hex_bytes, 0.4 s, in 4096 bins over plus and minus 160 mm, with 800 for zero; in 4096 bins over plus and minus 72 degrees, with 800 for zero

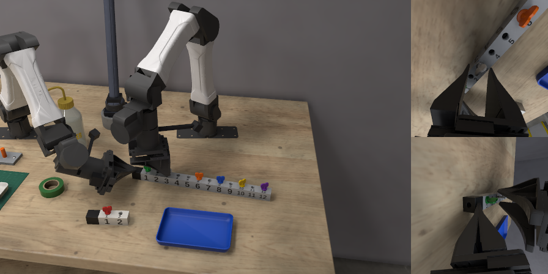R -192 678 829, 87 45 19, 44 -89 9, 0. L -95 667 817, 0 100 -1, 20 -1 -98, 32. Camera 710, 1 57 82, 100 -1 0

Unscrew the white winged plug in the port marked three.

800800800800800800FFF8157FB7FC7FE7FEBDD912
